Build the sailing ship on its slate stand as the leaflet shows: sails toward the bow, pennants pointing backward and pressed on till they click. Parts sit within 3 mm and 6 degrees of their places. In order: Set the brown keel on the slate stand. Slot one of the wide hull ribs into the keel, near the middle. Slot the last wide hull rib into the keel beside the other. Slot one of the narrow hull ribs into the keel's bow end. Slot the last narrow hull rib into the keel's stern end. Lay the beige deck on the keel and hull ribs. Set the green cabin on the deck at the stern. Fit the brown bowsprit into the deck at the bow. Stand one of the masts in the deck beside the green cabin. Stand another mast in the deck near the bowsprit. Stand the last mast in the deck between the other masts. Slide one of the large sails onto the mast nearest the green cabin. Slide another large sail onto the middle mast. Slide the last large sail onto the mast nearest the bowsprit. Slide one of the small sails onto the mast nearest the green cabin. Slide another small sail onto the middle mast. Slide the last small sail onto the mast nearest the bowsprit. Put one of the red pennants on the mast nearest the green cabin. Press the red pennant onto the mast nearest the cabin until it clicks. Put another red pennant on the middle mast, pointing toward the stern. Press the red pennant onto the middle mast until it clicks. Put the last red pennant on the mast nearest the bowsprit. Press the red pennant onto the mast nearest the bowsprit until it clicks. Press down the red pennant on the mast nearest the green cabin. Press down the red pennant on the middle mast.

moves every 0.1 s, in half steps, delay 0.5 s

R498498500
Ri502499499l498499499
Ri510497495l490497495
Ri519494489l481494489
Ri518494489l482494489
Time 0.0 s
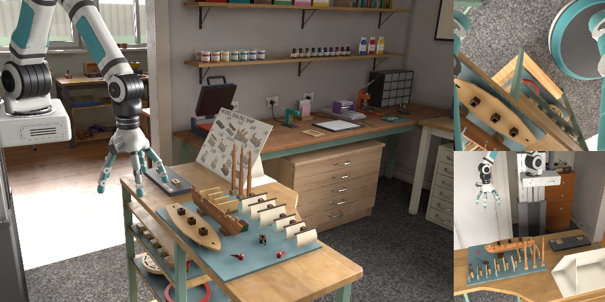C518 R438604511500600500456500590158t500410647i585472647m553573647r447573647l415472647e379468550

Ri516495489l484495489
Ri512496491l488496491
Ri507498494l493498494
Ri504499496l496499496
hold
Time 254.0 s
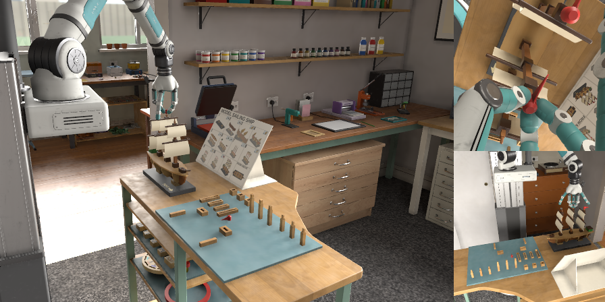C518 R440591669501600506600498507007t500489645i598468642m507510646r493509646l411471646e411463590

Rt500499500i501500500m500499500r500499500l501500501
Rm500501500r499500500
Rr500501500
Rt500500499m500501499r500501499
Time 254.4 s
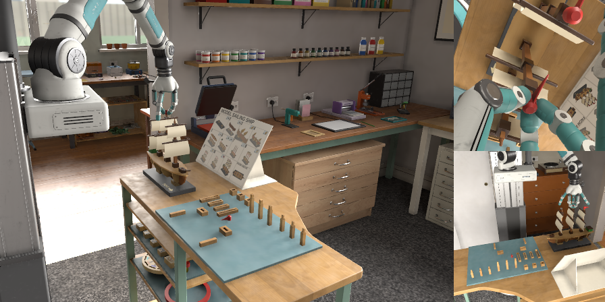C518 R440592669501600506600498508007t500489645i598468642m507510646r494509646l410471645e411464591

Rt500499499m501501499r499501499l498500499
Rt500498499m501501499r499502499
Rm501501500
R498484498498500500500t500499500i499500501
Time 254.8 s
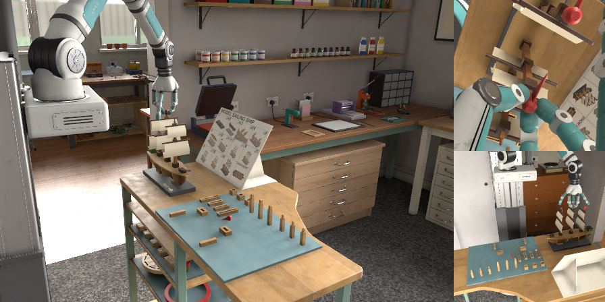C518 R440591669501600506600498508010t500486646i597469642m508511647r492510647l411471645e411464591

R498462498490500501500t500500501i507498495r499502501l490496494
R500458500488500503500t500499502i510497493m501501501l487495492
Rt500499501i507498495l487496492
Ri509497492l489497492
R498498496i505498496l493498494
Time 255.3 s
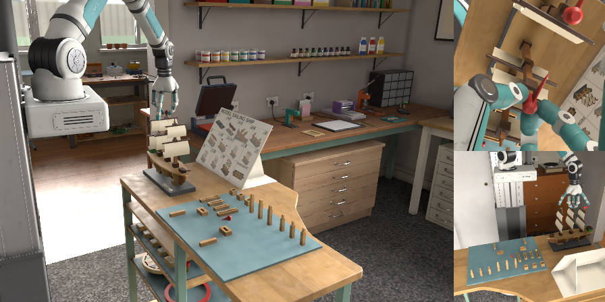C518 R440592669501600506600498508014t500485645i598468641m509512646r491512646l409471645e411464591

Ri506498494l495498496
Rt500503500m498497500r502497500l495498495
Rt500504500m497496500r503496500
Rt500504500m497496500r503496500
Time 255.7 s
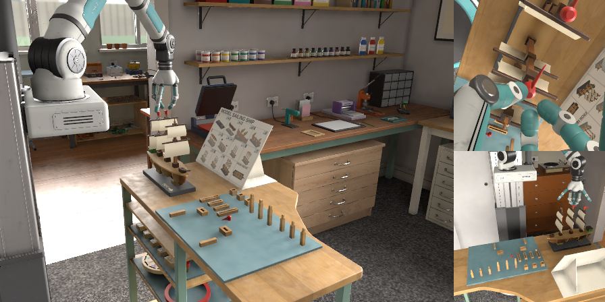C518 R440586669500600500600500508016t500484647i605466636m509513646r491513647l397466638e410463591

Rt500505500m497496500r503495500
Rm497495500r503495500
R498498496t500505500m496495499r504495499
Rt500505500m495494501r505494501
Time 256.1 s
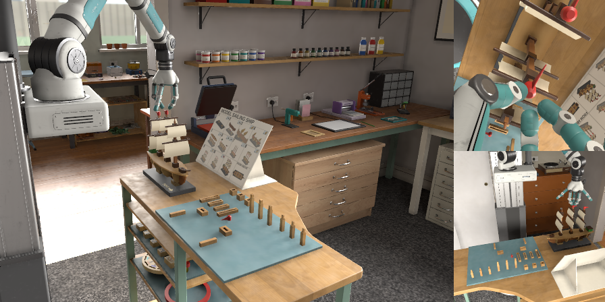C518 R440586669500600500600500508016t500484646i611464631m509513647r491513647l391464633e410463591

Rt500505500
R498500496t500503499m494495499r505495499
R498508496t500511493i498501502m489488493r511488493l503501503
R496512496t500514491i494502505m487486491r513486491l506502505
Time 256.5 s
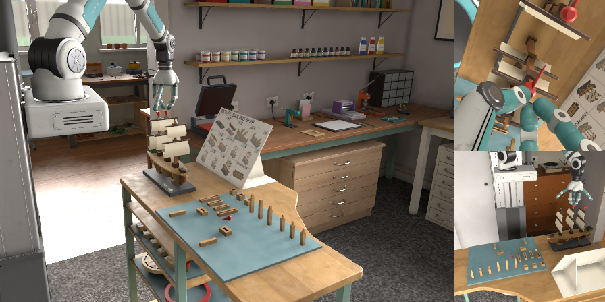C518 R440586669500600500600500508005t500490646i613464629m507508647r493508648l387463629e410463591

R498512498t500507496m492493495r509492495l506502505
R498514496t500503498i494502505m494497497r506496497l506502505
R498520496t500506496i495501504m493495496r508495496l506502505
R498524496t500507496l505502504
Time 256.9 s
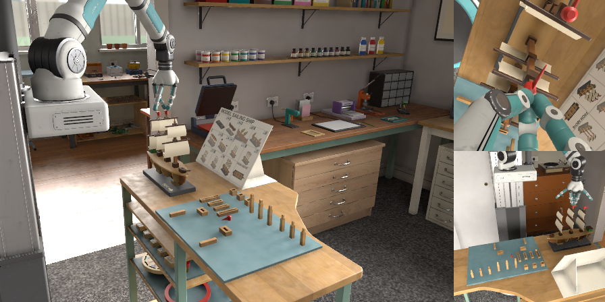C518 R440586669500600500600500508000t500493647i613464629m506505650r494505651l387463629e410463591

R498528496l502501501
R499532494i500500501l499500499
Ri501500499l497499498
R499526492l497499498
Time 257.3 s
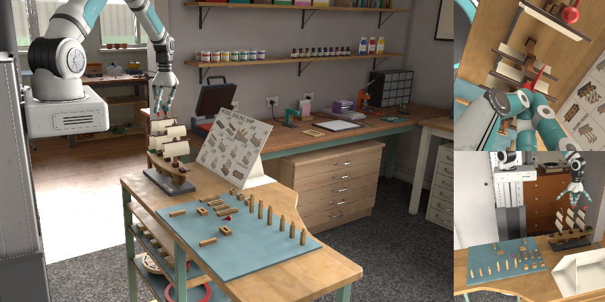C518 R440588669500600500600500508000t500493647i607465634m505502649r494502650l393465634e411464591

R501518492i503499497
R501508492
R501498494
R499488494
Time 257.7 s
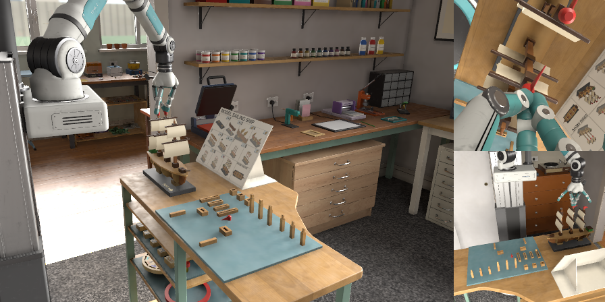C518 R440588669500600501600500508000t500493646i604466636m505502649r494503650l397467637e411465592

R499478494
R499476494t500508496
Rt500509495m492495496r509494495
Rt500510495i504499497m491494496r509493495l501500501
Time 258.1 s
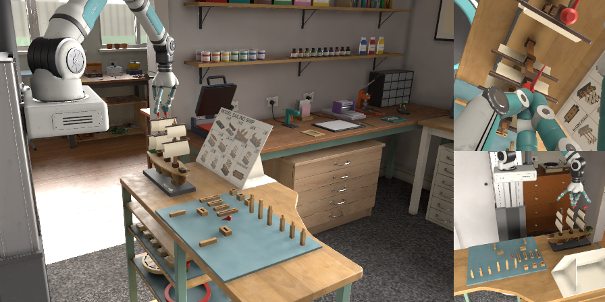C518 R440588669500600501600500508000t500492647i603466637m505502649r494503650l395466635e411465592

Rt500511494m491493495r510493494
Ri503499498m490493494r510492494l502501502
R506498474500488500500t500509495i502499498m491494495r509493495l501500501
R516500435500466500500t500500497i503499497m498503499r504500497l497499497
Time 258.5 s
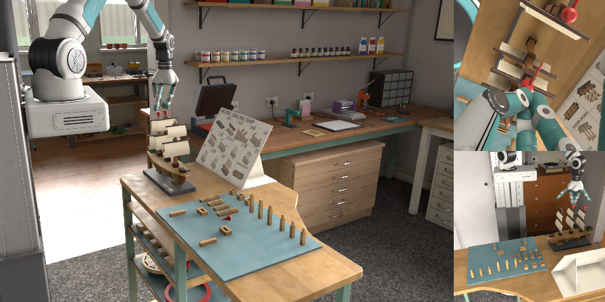C518 R440585668500600500600500508000t500492647i604466637m506502649r494502650l394466635e410463590

R527506402502450500500t500491500i505498495m503509497r498508498l493498494
R531516386502442500500t500487501i505498495m504511498r495512497l493498494
R535528387500440500500t500490501m504511499r496510497l494498495
R540538393498440498500m503507499
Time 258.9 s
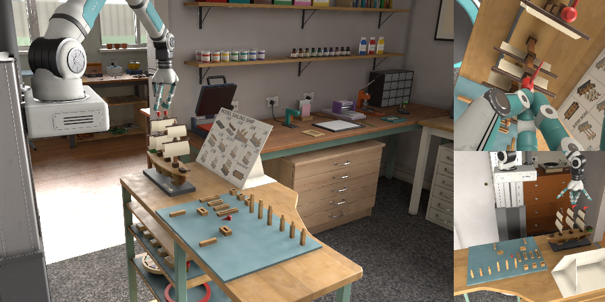C518 R440584668500600500600500508000t500493647i607465634m506503650r494503650l395466636e410463590

R547550402498440498500r498503500
R555560409498442500500r499502500
R560568417500446500500
R563572426500448500500
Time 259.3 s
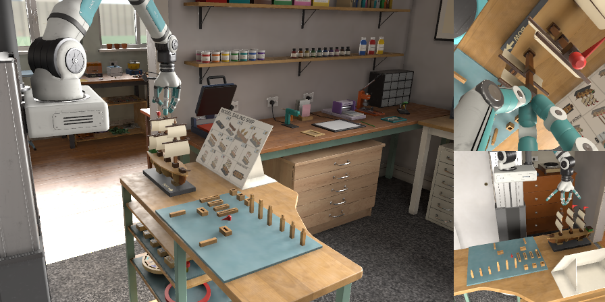C518 R445586651500600501592500540007t500486646i611464631m508508648r493508648l390465632e412456581

R563576430500448498500
R563576434500450498500
R563576434500450498500
R565576434500450498500
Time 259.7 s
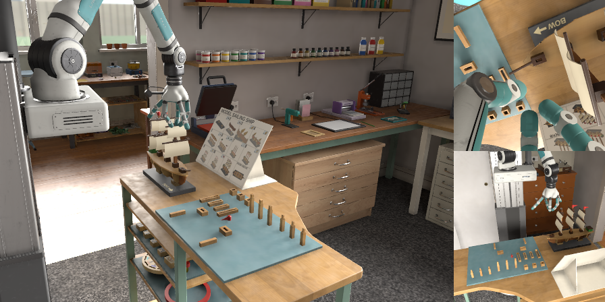C518 R455597630500600500566500575020t500482646i613463629m510514647r490514647l387463629e419456576

R565578434500450498500
R565578434498450498500
R565576434498450498500
R565576434500450498500
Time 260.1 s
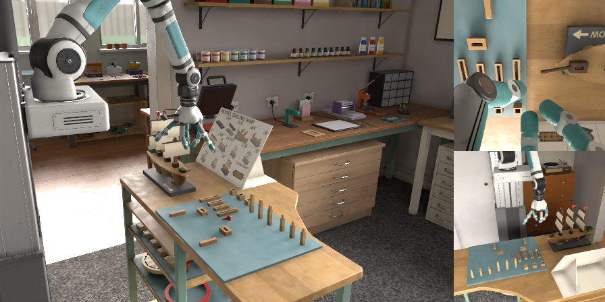C518 R469613616499600501534500594020t500482646i613463629m511515647r489515647l387463629e432464577

R565576434500450498500
R565576434500450498500
R562578438500452498500
R556578443500456498500
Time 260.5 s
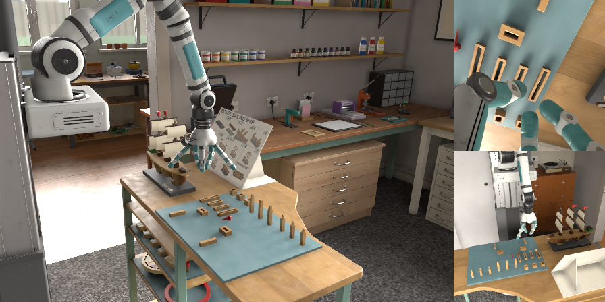C518 R483630602499600500497500600020t500482646i613463629m511515647r489515647l387463629e447476575

R540560458500470498500
R518528480500486498500
hold
hold
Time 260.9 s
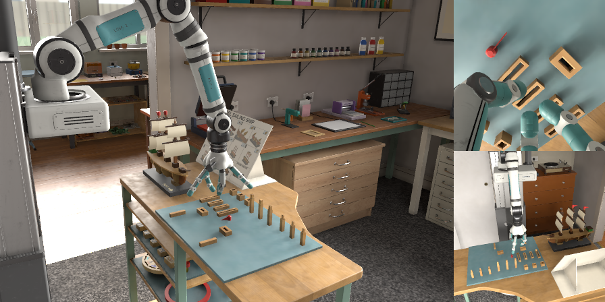C518 R497647588499600500461500592020t500482646i613463629m511515647r489515647l387463629e460491569

hold
hold
hold
R500498500
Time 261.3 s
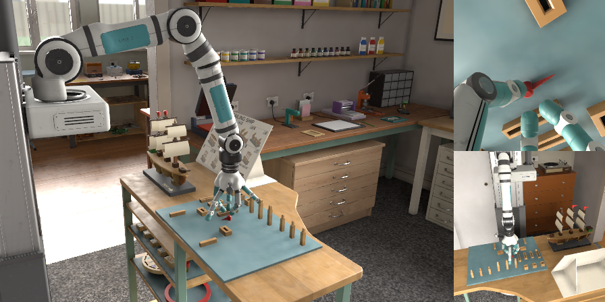C518 R505660579499600500441499581020t500482646i613463629m511515647r489515647l387463629e467504564

hold
hold
hold
R500516498
R500532500
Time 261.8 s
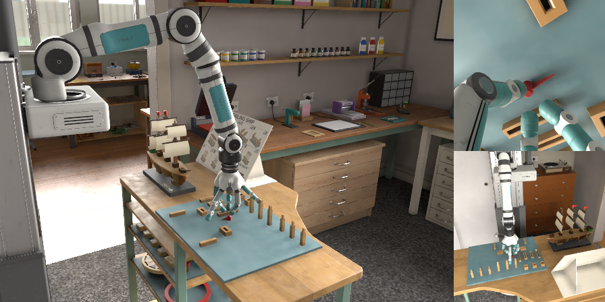C518 R505660580500600500441500581020t500482646i613463629m511515647r489515647l387463629e467503564

R498534500
R500522500
hold
hold
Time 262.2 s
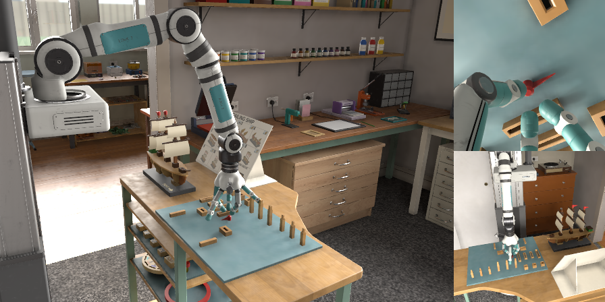C518 R505660580500600500441500581020t500482646i613463629m511515647r489515647l387463629e467503564

R498498498
hold
hold
hold
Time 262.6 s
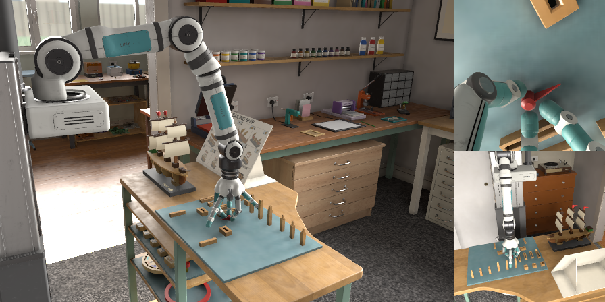C518 R506666580500600500441500581020t500482646i613463629m511515647r489515647l387463629e469509565

Rt500503500m498497500r502497500
Rt500505500m497496500r503496500
Rm497496500
Rt500505500m497496500r503496500
Rt500505500m497495500r503496500
Rt500504498i500501501m497496498r502496498
Rt500514491i497501503m492489492r507489492l502501502
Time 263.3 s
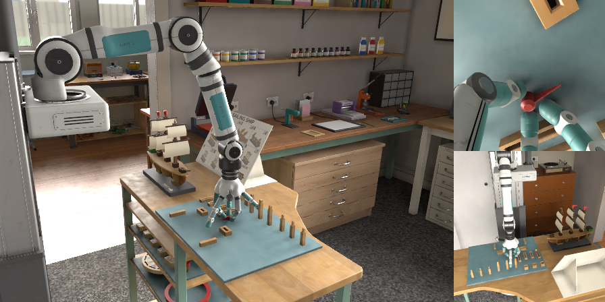C518 R506666580500600500441500581018t500483647i613463629m510514647r490514647l387463629e469510565

Rt500522483i494502505m487483485r512483485l505502505
R498486498t500525481i494502505m486482484r514482484l507502506
R494464499500502500500t500524482i494502505m488483485l507502506
R479438510500512500500t500518488i494502505m491487490r510486490l506502505
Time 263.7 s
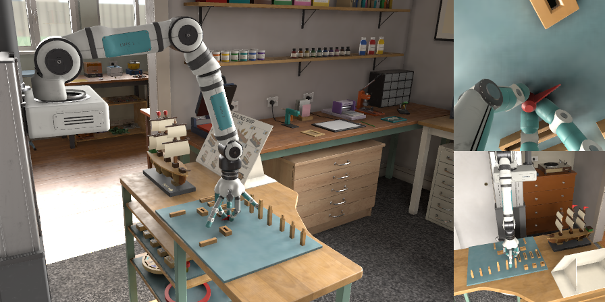C518 R506666580500600500441500581011t500486648i613463629m508511648r492511648l387463629e469510565

R454414524500524500500t500516490i494502505m492488491r508487491l506502505
R437398532500532500500t500517489i494502504m491487490r508486490l505502504
R430394536500534500500t500520486i494502504m490485488r510484487
R432396538500536502500t500522484i494502504m489483487r511482486
